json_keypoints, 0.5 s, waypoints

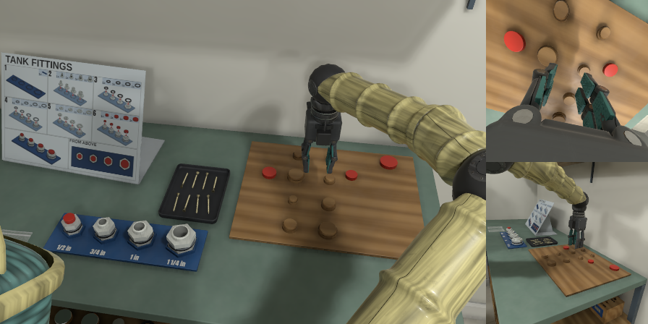R 836 -321 89, 0 0 -100, 7 -100 0, 45. Base. Camera -39 -262 869, 73 11 -67, 14 -99 -1
{"arm": {"points": [835.7, -321.4, 208.9, 833.7, -288.8, 88.9, 838.4, -354.0, 88.9]}, "base": [0.0, 0.0, 0.000]}

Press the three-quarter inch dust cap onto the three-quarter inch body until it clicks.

{"arm": {"points": [876.5, -419.9, 173.0, 874.5, -387.2, 53.0, 879.3, -452.5, 53.0]}, "base": [0.1, 0.0, 0.000]}
